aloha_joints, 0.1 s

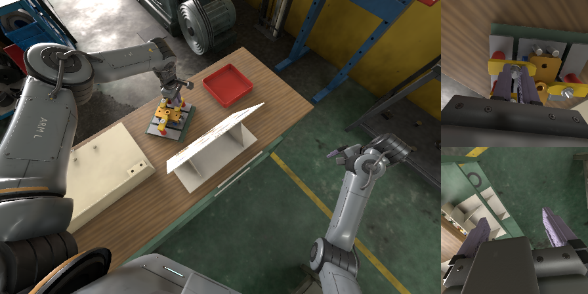R joints 25 12 -1 87 28 -115 17, 542 -360 126, 0 0 -100, -74 -67 0, 94. L joints 93 34 -130 58 -57 21 -149, 599 398 98, 0 0 -100, -100 -3 0, 16. Torso joints 570. Base. Camera 212 20 777, 34 13 -93, 37 -93 0
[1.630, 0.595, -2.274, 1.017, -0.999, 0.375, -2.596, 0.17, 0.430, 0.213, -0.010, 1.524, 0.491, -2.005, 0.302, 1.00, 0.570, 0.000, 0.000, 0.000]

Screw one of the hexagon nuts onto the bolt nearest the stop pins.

[1.634, 0.593, -2.283, 1.019, -0.993, 0.380, -2.629, 0.30, 0.430, 0.213, -0.010, 1.524, 0.491, -2.005, 0.302, 1.00, 0.570, 0.000, 0.000, 0.000]
